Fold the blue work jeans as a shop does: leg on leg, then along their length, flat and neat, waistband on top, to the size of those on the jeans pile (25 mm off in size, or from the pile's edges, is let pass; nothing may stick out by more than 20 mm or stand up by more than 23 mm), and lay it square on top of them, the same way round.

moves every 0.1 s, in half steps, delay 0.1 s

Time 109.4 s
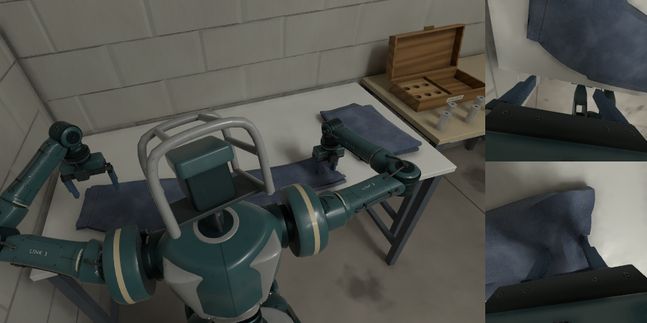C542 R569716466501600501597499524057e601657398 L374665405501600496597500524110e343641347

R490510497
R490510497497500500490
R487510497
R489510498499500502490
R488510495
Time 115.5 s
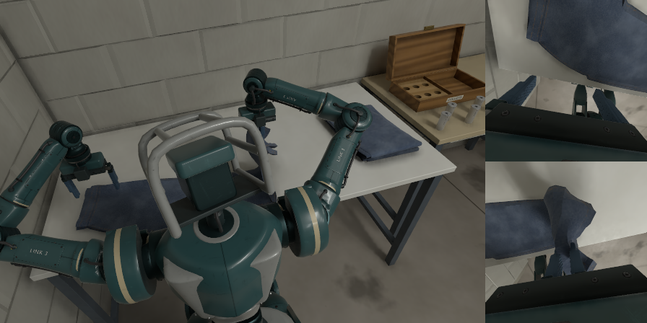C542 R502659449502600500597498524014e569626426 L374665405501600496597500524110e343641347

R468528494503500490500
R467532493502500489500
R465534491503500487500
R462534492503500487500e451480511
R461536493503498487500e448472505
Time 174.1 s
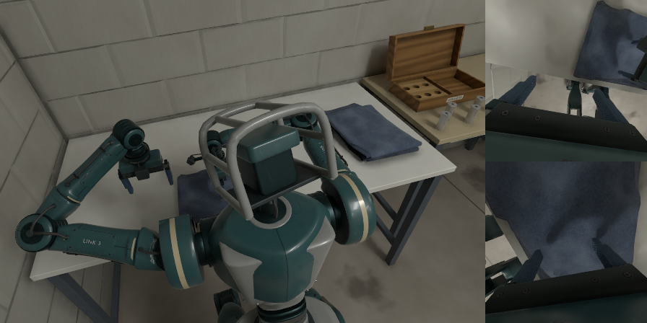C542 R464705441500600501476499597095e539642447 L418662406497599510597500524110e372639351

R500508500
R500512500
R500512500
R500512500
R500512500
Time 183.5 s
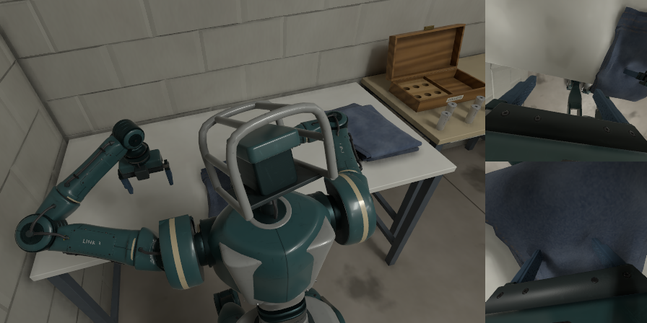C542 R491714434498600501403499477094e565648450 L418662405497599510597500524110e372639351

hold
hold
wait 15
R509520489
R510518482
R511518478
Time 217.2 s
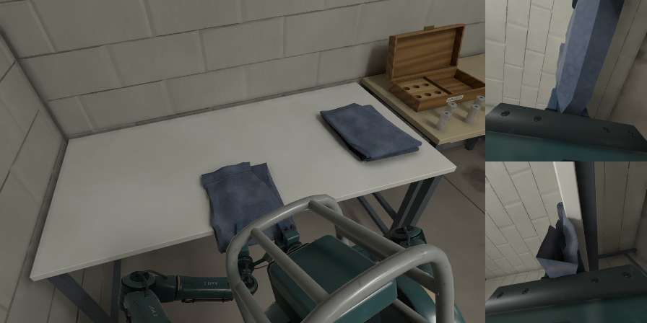C542 R513714410463500593500600500015e605692367 L480714404490500600500600500016e419684334

R500500500500500500493
R500500500500500500493
R500500500500500500494
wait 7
R500488500 L500490500498500499500
R500476500498500499500 L500478500497500500500
R500468500497500497500 L500468500497500500500
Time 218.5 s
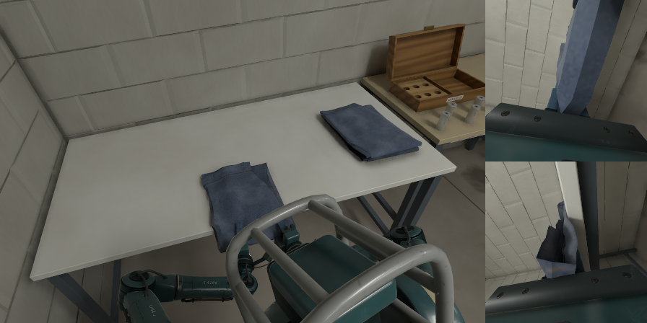C542 R513713410463500593500600499013e605692367 L480713404490501600500600499015e419684334

R500464500 L500462500496500499500e493476505
R500458500497500497500e505476512 L498458499496500499500e490472502
R501458498497500497500e505472512 L498456499497500500500e490472502
R500454500494500498500 L500454500494500500500
R499454504493500496500 L499452504492500501500
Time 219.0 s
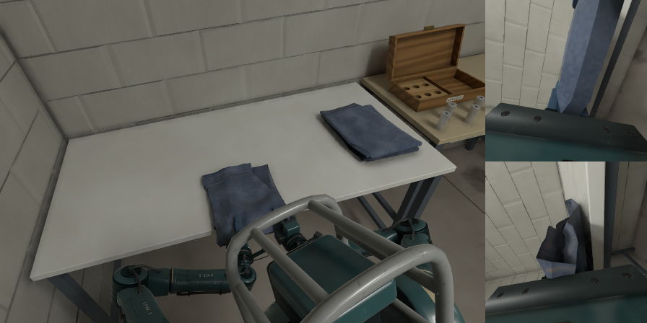C542 R513703410463505593502600496013e606687369 L480703404490506599501600495015e416677335

R497450510491500495500 L497452510490500499500
R496450517488500495500 L496450517490500499500
R495448522488498495500 L495450522489500498500
R493450523490498497500 L495450525487500500500e493454505
R494452526490500497500e495456515 L494452526489502501500e495452506
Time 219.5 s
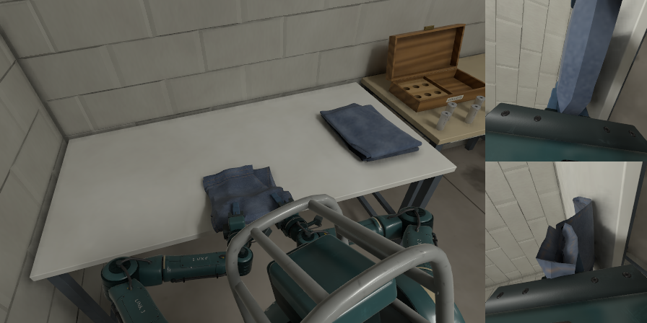C542 R512690415463515592506599486013e607679372 L479690408490516598502599484015e414669335

R494454526488500495500 L492454528490502499500
R494456526488500495500 L492456528490500499500
R492458528490500497500 L494458529490500499500
R492460530493498496500 L492460530490500499500
R492462530493498496500 L492462530490500499500
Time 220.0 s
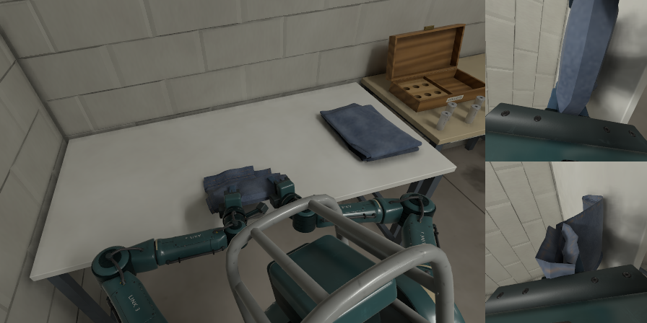C542 R510678422464526590510597476013e605668376 L477678416490527596503596474015e413658336

R492464530490500497500 L492466530492500501500
R492468530491500498500 L492468530493500499500
R491472529493500496500 L492470530493500499500
R494476526494500498500 L494474529493500499500
R495476525494500498500 L494478526494500500500
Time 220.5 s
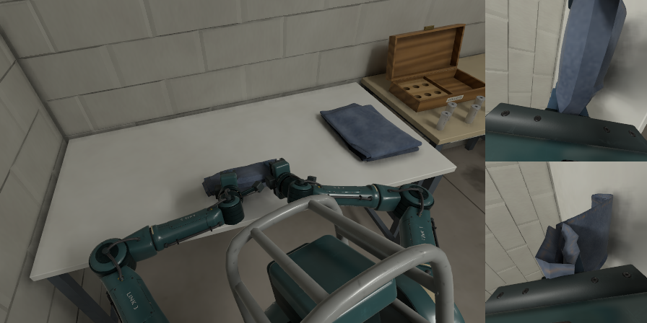C542 R508670431465534587513594469013e602661378 L475670424490535593504594465015e415651337

R496482520 L495482522496500499500
R497488510498498499500 L497490513
hold
R500498500
hold
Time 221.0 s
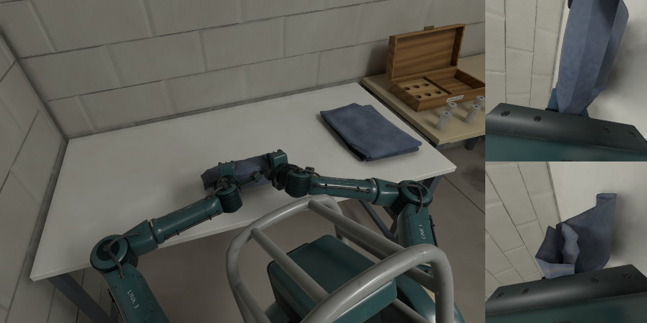C542 R507667434465537586514593466013e600659379 L474667428491538592505593463015e416649338

hold
hold
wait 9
R501492498e502490501 L498492499e498486499
R501480498e502476501 L498480499e498474499
R500468497e500466500 L501468498e500466500
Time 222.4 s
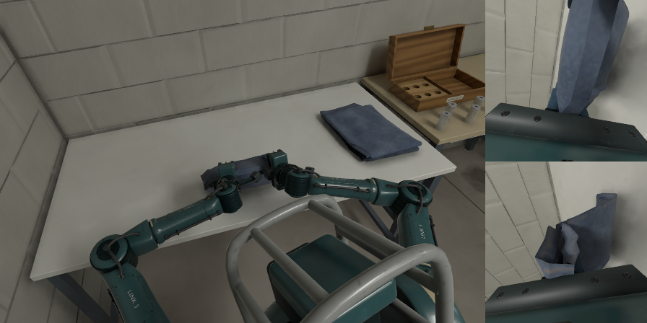C542 R507667435465537586514593466013e600658379 L474667428491538592505593463015e416648338

R500460497e500458500 L501458498e500458500
R501450498e500452500 L500450500e500452500
R501440498e500448500 L500440500e500448500
R500444500e499450502 L500442500e500450500
R498452499500500500500e500454500 L498450499e500454500
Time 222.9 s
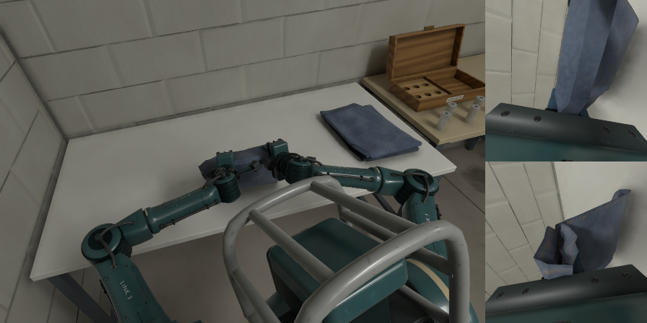C542 R507655435465537586514593466013e600647379 L474655428491538592505593463015e416637338

R501454498e500454500 L500454497e500454500
R501452498e500454500 L501454498e500454500
R501452498e500454500 L501454498e500456500
R500456500e500456500 L500456500e500458500
R500454500e500456500 L500454500e500456500
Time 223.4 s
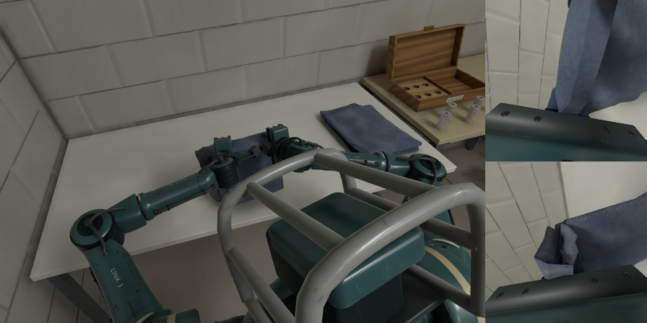C542 R507642435466537586514593466013e600634379 L474643428491538592505593463015e416624338

R500454497e500456500 L500452500e500456500
R500456497e500458500 L500456500e500458500
R500460497e500460500 L500460500e500460500
R501458498e500460500 L500458497e500460500
R501458498e501458498 L500456497e500458500
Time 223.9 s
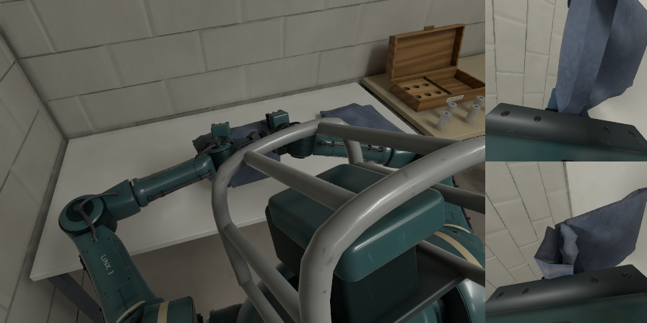C542 R507631435466537586514593466013e599623379 L474631428491538592505593463015e416613338

R501462498e503460500 L500462497e500460500
R501474498e501470498 L500476500e500470500
L500488500
hold
hold
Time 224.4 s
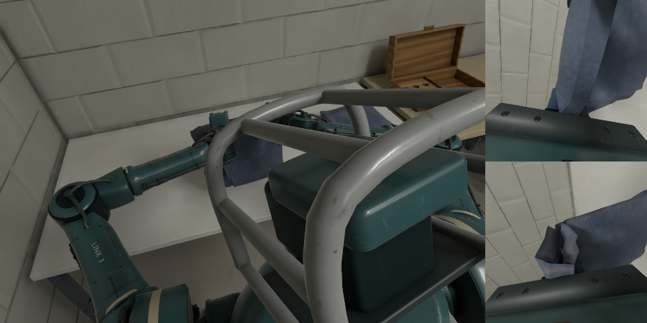C542 R507623435466537586514593466013e600614379 L474624428491538592505593463015e416604338

L500494500502500501500
hold
hold
hold
hold
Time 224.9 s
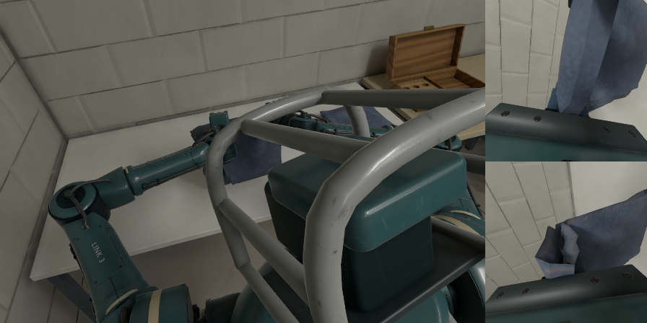C542 R507624435466537586514593466013e600614379 L474624428491538592504593463015e416604338

hold
hold
hold
hold
hold
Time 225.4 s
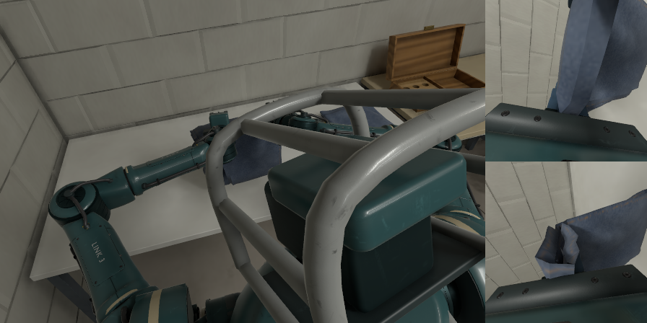C542 R507624435466537586514593466013e600614379 L474624428491538592504593463015e416604338

hold
hold
hold
hold
hold
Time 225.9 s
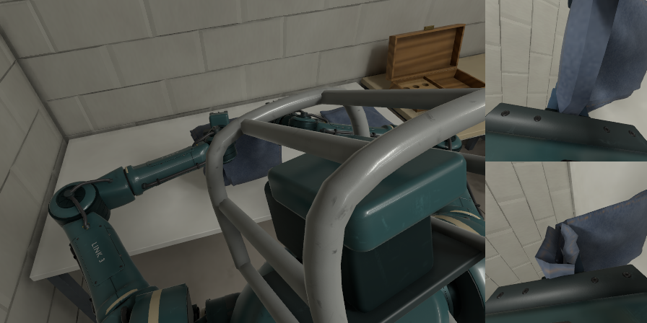C542 R507623435466537586514593466013e600614379 L474624428491538592504593463015e416604338

hold
hold
hold
hold
hold
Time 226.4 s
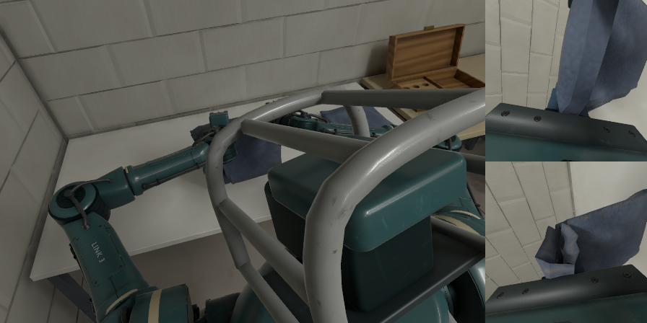C542 R507623435466537586514593466013e600614379 L474624428491538592504593463015e416604338

hold
hold
B501498500
B501495500
B501493500
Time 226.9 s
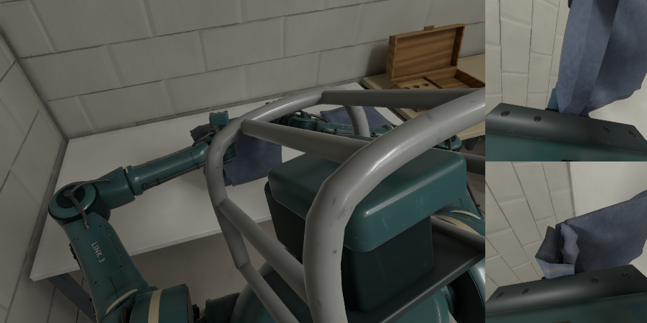C542 R507623435466537586514593466013e600614379 L474623428491538592504593463015e416604338

B500491500
B500488500
B501486500
R501498498 B501484500
B501482500
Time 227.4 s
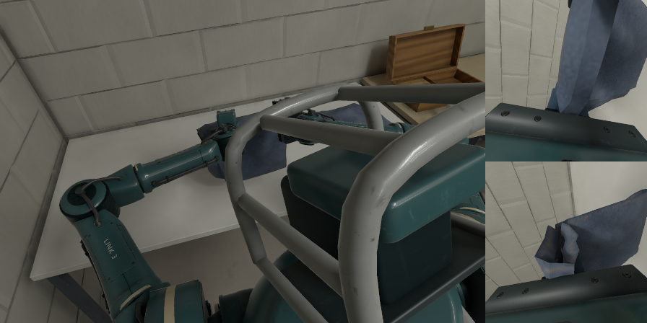C542 R512623436466537586514593466013e605614380 L480623430491538592504593463015e421604340

B501480500
B502478500
B502476500
B502474500
B502473500
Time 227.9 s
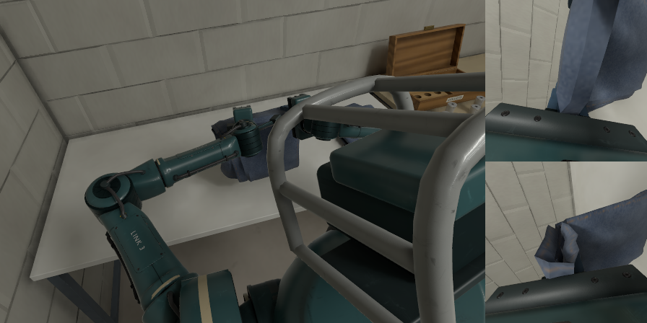C542 R523623440466537586514593466013e616614384 L490624433491538592504593463015e432604343

B502471500
B502469501
B502468501
B502467500
B502465500
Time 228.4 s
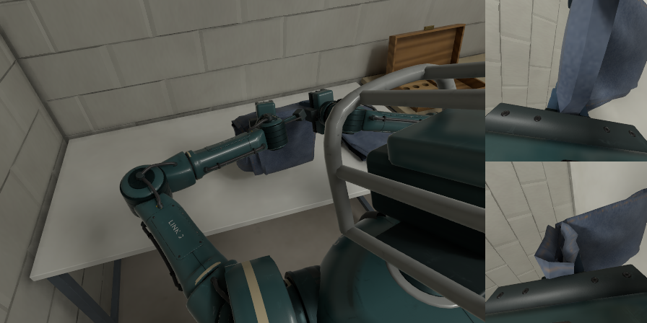C542 R538623445465537586514593466013e631614389 L505623438491538592504593463015e447604348

B502464500
B503463500
B503462500
B502461500
B502461500
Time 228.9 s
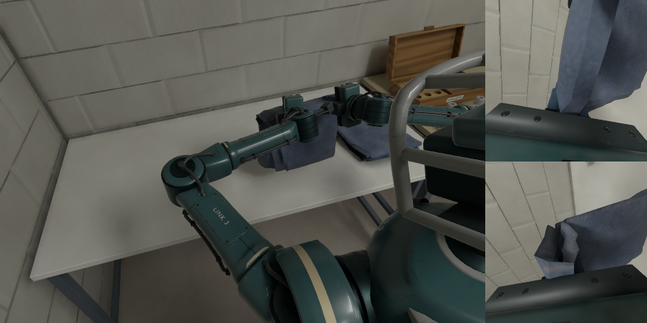C542 R557623451465537586514593466013e650614395 L524624444491538592504593463015e466604354

B503460500
B503460500
B503459500
B503459501
B502459501
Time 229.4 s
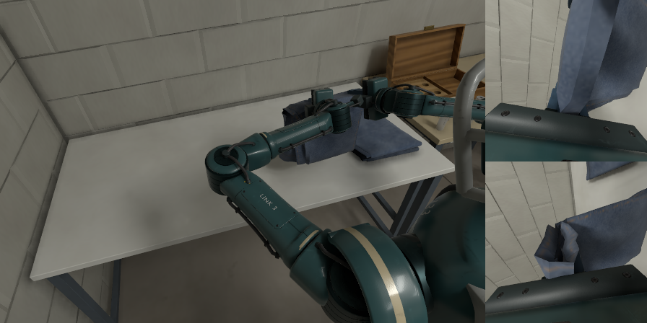C542 R577624457465537586514593466013e670614401 L545624451491538592504593463015e487604360

B502459500
B503460500
B503460500
B503460500
B502461500
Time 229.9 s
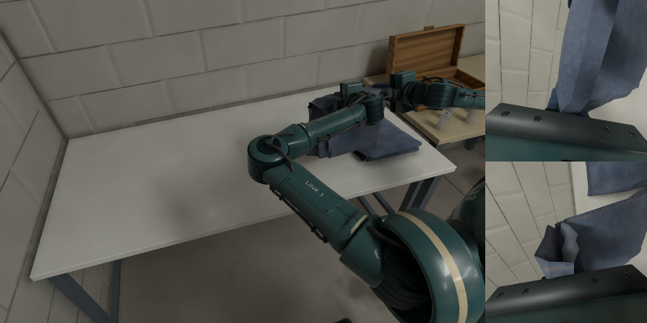C542 R598623464465537586514593466013e691614408 L566624457490538592504593463015e508604367

B502462500
B502463500
B503464500
B503465500
B502466500
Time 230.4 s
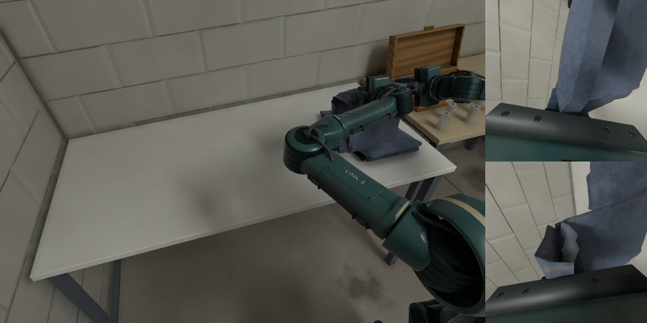C542 R618623470465537586514593466013e711614414 L585623463490538592504593463015e527604373

B502467501
B502469501
B502471500
B502472500
B502473500
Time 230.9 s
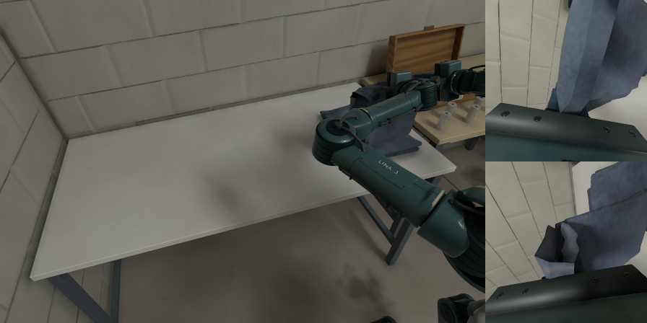C542 R634623475465537586514593466013e727614419 L602624468490538592504593463015e544604378

B501475500
B501478500
B501480500
B502481500
B501483500
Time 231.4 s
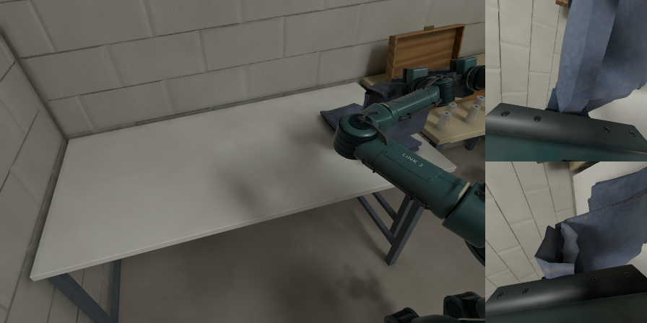C542 R646623479465537586514593466013e740614423 L614623472490538592504593463015e556604382

B501486500
B501488500
B501490500
B500492500
B500495500
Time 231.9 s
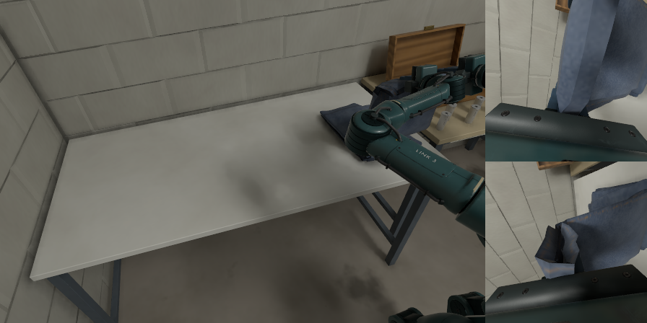C542 R654623481465537586514593466013e747614426 L621623475490538592505593463015e563604384

B500497500
hold
hold
hold
hold
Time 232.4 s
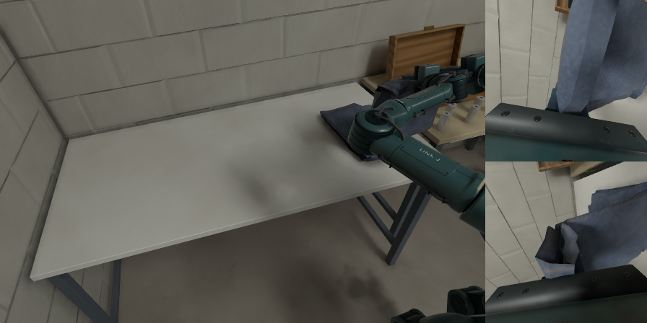C542 R655624482465537586514593466013e748614426 L623624475490538592504593463015e565604385

hold
hold
hold
hold
hold
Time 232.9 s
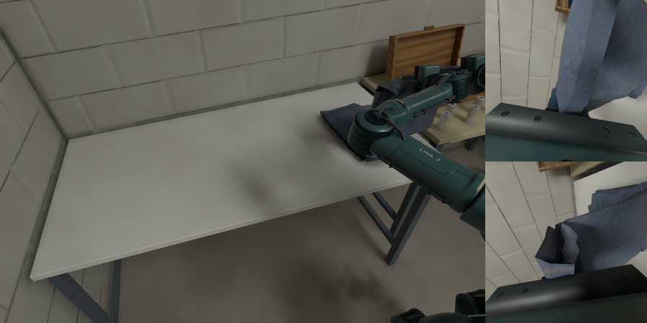C542 R655623482465537586514593466013e748614426 L623623475490538592504593463015e565604385

hold
hold
hold
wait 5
B501500500
B508500500
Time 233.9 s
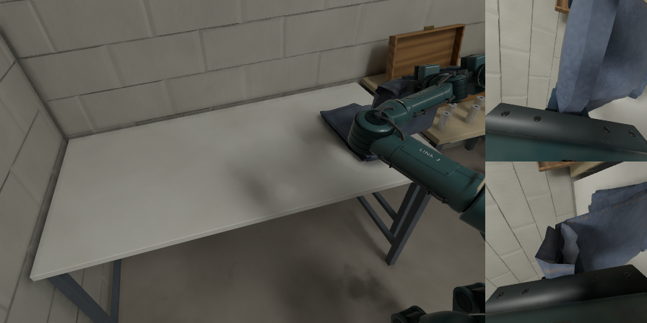C542 R655623482465537586514593466013e748614426 L623623475490538592504593463015e565604385

B520499500
B534499500
B546499500
L499502504 B555499501
B560499501
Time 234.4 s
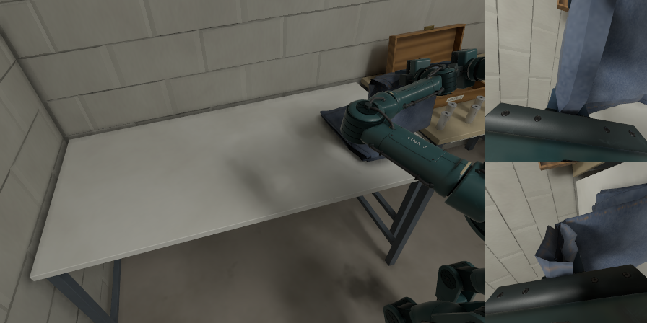C542 R652623494465537586514593466013e745614439 L620623487490538592504593463015e562604397

R500500500 B562498500
B561498500
B557498501
B550499501
B540499500
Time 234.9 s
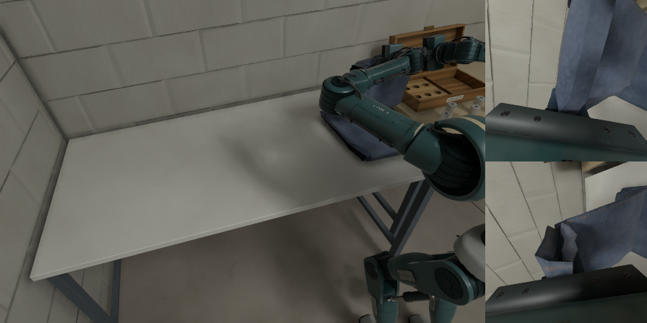C542 R645624526465537586514593466013e738614471 L612624520490538592505593463015e555604429

B527500500
B513500500
hold
hold
hold
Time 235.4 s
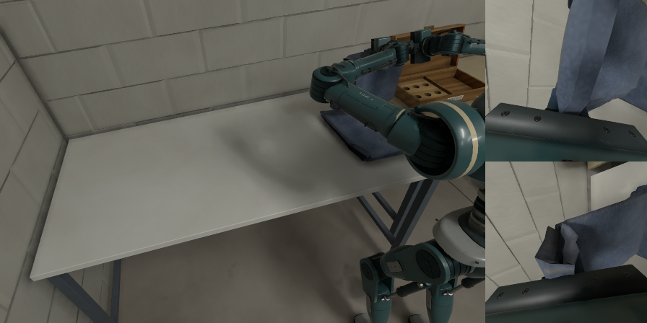C542 R642624539465537586514593466013e735614483 L609624532490538592505593463015e552604441

hold
hold
hold
L501498498
hold
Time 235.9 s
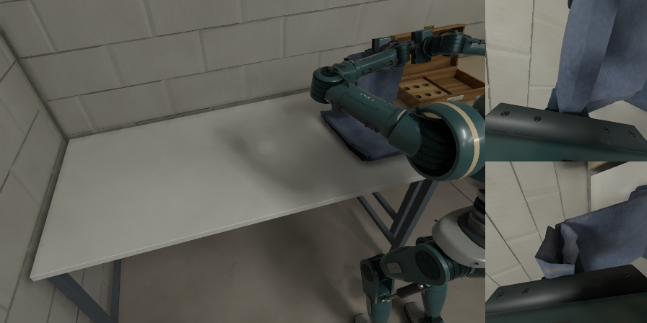C542 R642624538465537586514593466013e735614483 L610624531490538592505593463015e552604441

hold
hold
hold
hold
hold
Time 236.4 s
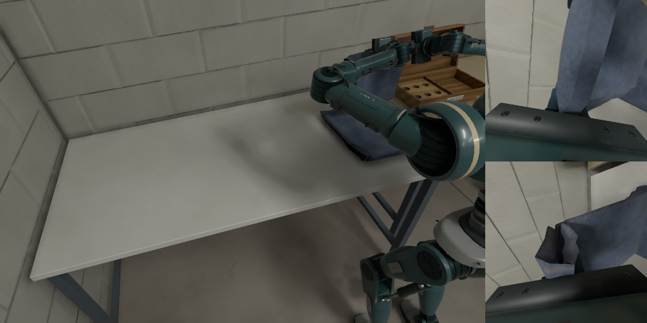C542 R642624538465537586514593466013e735614483 L610624532490538592505593463015e552605441

hold
hold
R498500509 L496498507
R496502517 L494500516
R493502523 L493502523
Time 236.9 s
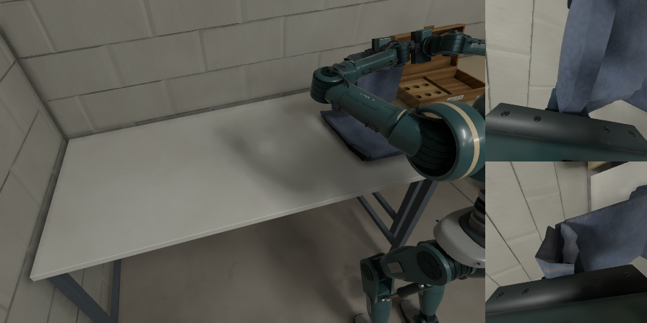C542 R642624539465537586514593466013e735615483 L609624532490538592505593463015e552605441

R492502525 L494502526
R491502529 L492502530
R491502532 L491502532
R491502535500498500500 L491502535502498501500
R490502536 L491502535
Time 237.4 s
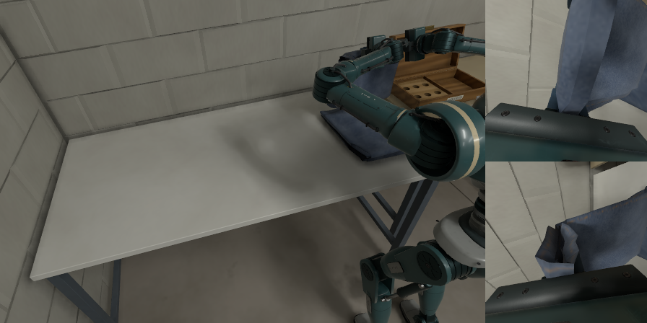C542 R640625547465537586515593466013e732615484 L607625540490538592504593463015e554606443

R489502538 L490502536
R489504538 L490502539
R489504538 L490502539
R490504539500498500500 L492502538
R490502539 L490502536500498500500
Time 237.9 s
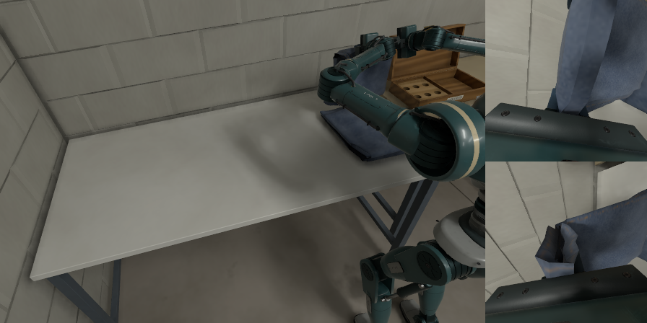C542 R637626558464537586515593466013e727616485 L605626550489538592504593463015e559607446

R492502538 L491502535e522496514
R490502533 L491502535
R491502532500498503500 L491500532
R491500529 L491502529502498501500
R494500529 L494500526
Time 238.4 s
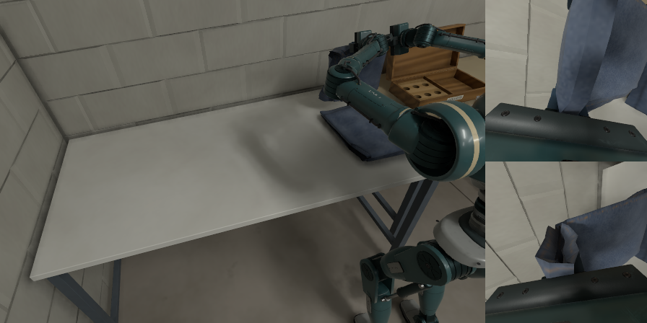C542 R634628568463537585515593466013e721616486 L602628560488538592505592462015e564608450

R493500523 L495500525
R494500519e482492503 L496500520
R497500510 L497498510
hold
hold
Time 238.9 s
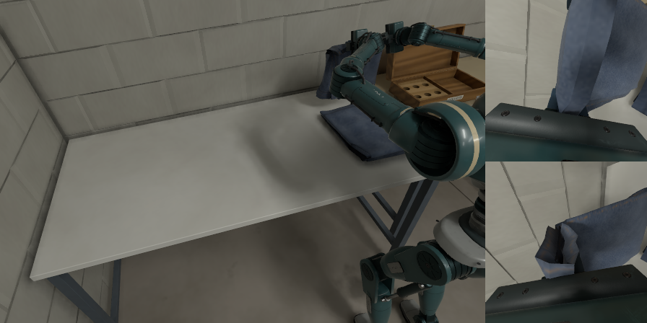C542 R633628574463537585515593466013e716615487 L600629566487538592505592462015e569608452

hold
hold
hold
hold
hold
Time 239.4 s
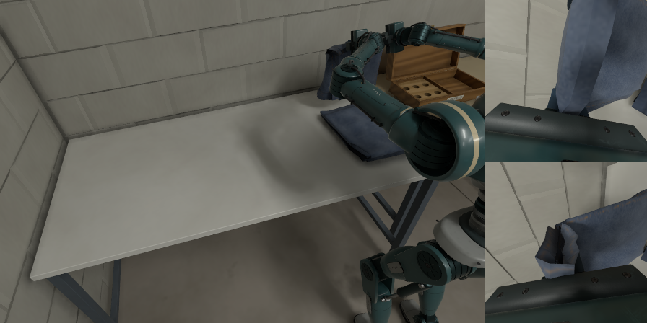C542 R633629574463537585515593466013e716615487 L600628566487538592505593462015e569608452

hold
hold
hold
hold
hold
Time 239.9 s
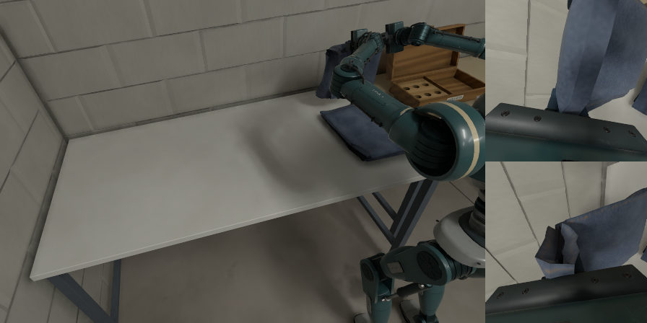C542 R633628574463537585515593466013e716615487 L600628566487538592505593462015e569608452

hold
hold
hold
hold
hold
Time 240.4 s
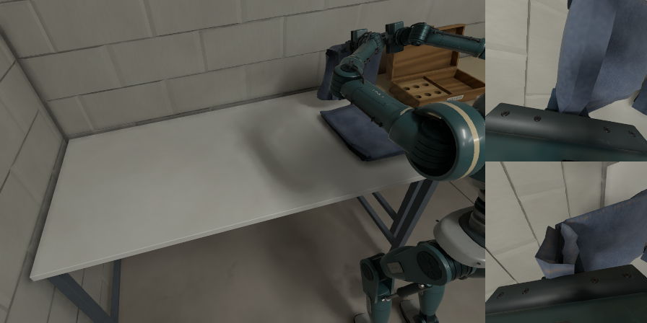C542 R633628574463537585515593466013e716615487 L600628566487538592505593462015e569608452

hold
hold
hold
hold
hold
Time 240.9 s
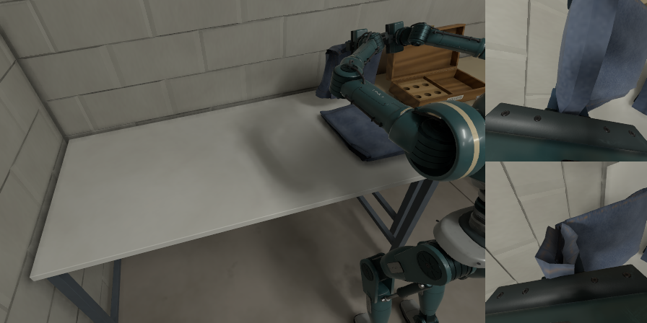C542 R633628574463537585515593466013e716615487 L600628566487538592505593462015e569608452

hold
hold
hold
hold
hold
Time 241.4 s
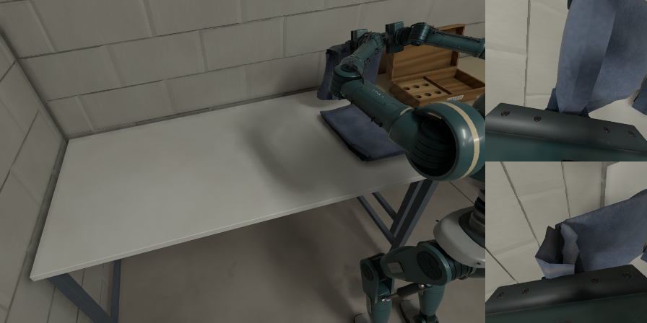C542 R633628574463537585515593466013e716615487 L600628566487538592505593462015e569608452

hold
hold
hold
L501500498
R500506497 L501508498
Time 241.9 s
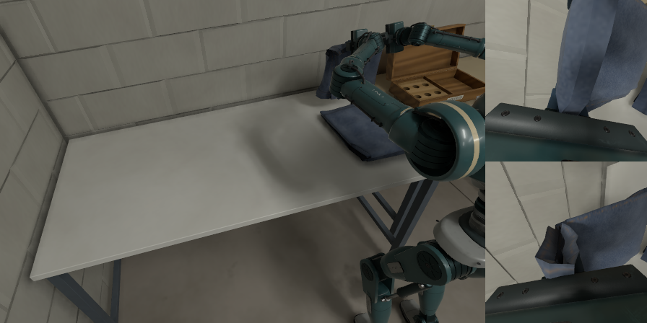C542 R633628574463537585515593466013e716615487 L600628566487538592505593462015e569608452

R500516497 L500516497
R500524497 L500522497
R500526494 L500524494503500500500
R499526492 L501526493
R501526490 L502526491
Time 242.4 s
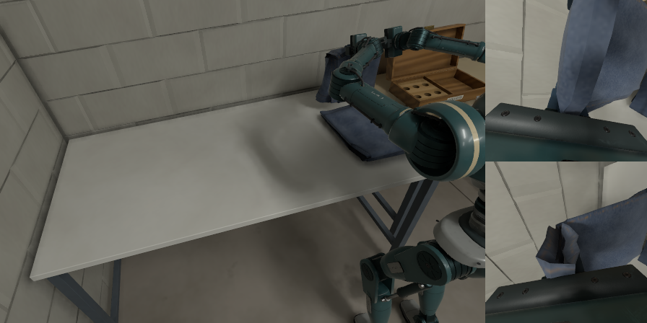C542 R633633574463537585515593466013e716618486 L600633566487538592505593463015e568611452

R502526489500498497500 L502526489
R503526487 L503524484
R505522478500500500500 L507522477
R509522471 L509522471
R511518465 L510518467e481504489
